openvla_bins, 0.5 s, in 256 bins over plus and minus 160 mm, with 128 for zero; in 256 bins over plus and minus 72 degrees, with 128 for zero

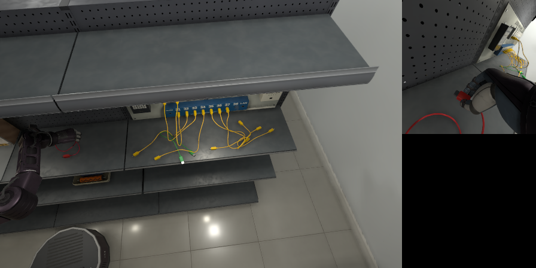R -629 13 988, -16 22 96, 85 -46 25, 13, tips 13 26 104, 17 52 105, 3 51 105, -11 46 102, -23 48 92. Base. Camera 2001, -1 -50 -87

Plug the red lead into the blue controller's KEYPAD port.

119 132 116 130 126 118 1 127 122 131 128 130 129 128 129 129 128 128 128 128 128 128 128 128 128
